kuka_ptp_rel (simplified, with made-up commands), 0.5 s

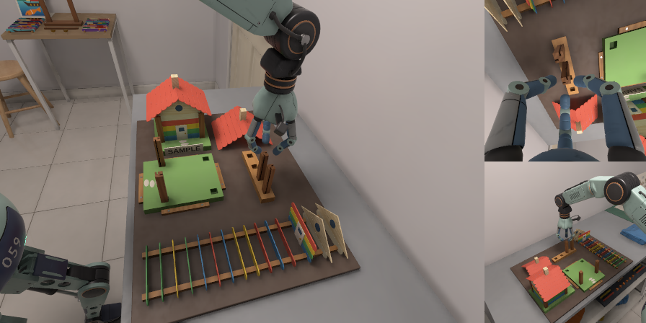R joints -6 45 67 -1 61 -129, 613 66 947, 0 0 -100, -71 70 0, 32, tips 0 -24 147, 20 12 146, -21 12 147. Torso joints 283. Base. Camera 409 -334 1320, 25 67 -70, 96 -27 8

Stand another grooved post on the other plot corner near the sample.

PTP_REL {A1 0.07, A2 1.54, A3 0.65, A4 0.00, A5 -2.19, A6 -0.04}
GRIP(32.7)
